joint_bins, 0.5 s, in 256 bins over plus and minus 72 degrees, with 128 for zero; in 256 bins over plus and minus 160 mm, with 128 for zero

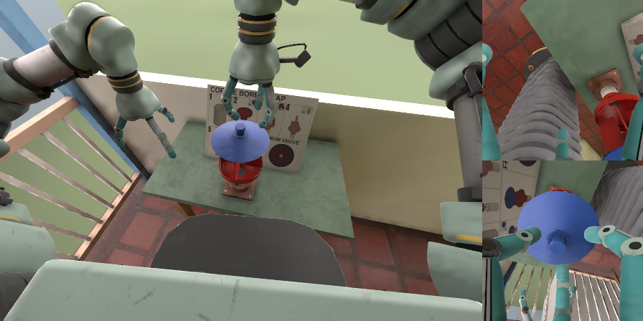R joints 114 12 -85 94 -108 121 64, 427 9 1154, 0 -1 -100, -94 34 0, 59, tips 0 -37 146, 32 19 146, -32 19 146. L joints 94 55 -76 115 -128 135 2, 419 280 1059, -5 0 -100, 98 -17 -5, 142, tips 0 90 142, 78 -45 142, -78 -45 142. Torso joints 371. Base. Camera 100 10 1398, 61 5 -79, 8 -100 0

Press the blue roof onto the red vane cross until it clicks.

131 155 125 147 130 130 118 106 128 128 128 128 128 128 128 128 128 128 128 128 128 128 128 128 255 128 128 128 128 128 128 128 128 128 128 128 128 128
